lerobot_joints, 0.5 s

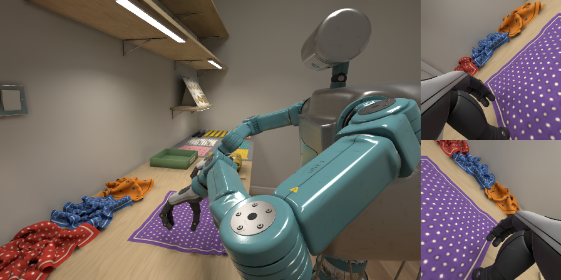R joints 77 40 -89 119 30 -81 83, 497 -132 843, 3 0 -100, 100 0 3, 53, tips 15 13 124, 21 81 125, 4 81 125. L joints 68 42 -79 120 28 -82 77, 498 145 843, 3 0 -100, -100 0 -3, 51, tips 15 -14 124, 21 -80 125, 4 -80 125. Torso joints 260. Base. Camera 313 657 1220, 19 -96 -22, -98 -20 1
{"right_j1.pos": 76.8, "right_j2.pos": 40.3, "right_j3.pos": -88.8, "right_j4.pos": 118.9, "right_j5.pos": 29.9, "right_j6.pos": -80.7, "right_j7.pos": 83.3, "right_grip.pos": 55, "right_thumb_x.pos": 15.0, "right_thumb_y.pos": 13.0, "right_thumb_z.pos": 124.1, "right_index_x.pos": 21.2, "right_index_y.pos": 80.5, "right_index_z.pos": 125.3, "right_middle_x.pos": 4.0, "right_middle_y.pos": 80.6, "right_middle_z.pos": 125.4, "left_j1.pos": 68.4, "left_j2.pos": 42.2, "left_j3.pos": -78.9, "left_j4.pos": 119.8, "left_j5.pos": 27.7, "left_j6.pos": -82.3, "left_j7.pos": 76.6, "left_grip.pos": 54, "left_thumb_x.pos": 15.4, "left_thumb_y.pos": -14.0, "left_thumb_z.pos": 124.0, "left_index_x.pos": 21.2, "left_index_y.pos": -80.4, "left_index_z.pos": 125.3, "left_middle_x.pos": 3.9, "left_middle_y.pos": -80.3, "left_middle_z.pos": 125.0, "t1.pos": 259.8, "forward.pos": 0.0, "left.pos": 0.0, "turn_left.pos": 0.0}

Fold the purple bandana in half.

{"right_j1.pos": 72.4, "right_j2.pos": 39.2, "right_j3.pos": -90.3, "right_j4.pos": 115.0, "right_j5.pos": 24.9, "right_j6.pos": -77.1, "right_j7.pos": 84.7, "right_grip.pos": 55, "right_thumb_x.pos": 15.1, "right_thumb_y.pos": 13.2, "right_thumb_z.pos": 123.9, "right_index_x.pos": 21.2, "right_index_y.pos": 80.7, "right_index_z.pos": 124.8, "right_middle_x.pos": 4.0, "right_middle_y.pos": 80.7, "right_middle_z.pos": 124.9, "left_j1.pos": 65.3, "left_j2.pos": 41.4, "left_j3.pos": -82.0, "left_j4.pos": 115.6, "left_j5.pos": 22.9, "left_j6.pos": -77.5, "left_j7.pos": 78.1, "left_grip.pos": 53, "left_thumb_x.pos": 15.6, "left_thumb_y.pos": -13.7, "left_thumb_z.pos": 124.0, "left_index_x.pos": 21.2, "left_index_y.pos": -80.7, "left_index_z.pos": 125.3, "left_middle_x.pos": 3.9, "left_middle_y.pos": -79.7, "left_middle_z.pos": 125.0, "t1.pos": 259.8, "forward.pos": 0.0, "left.pos": -0.2, "turn_left.pos": 0.0}
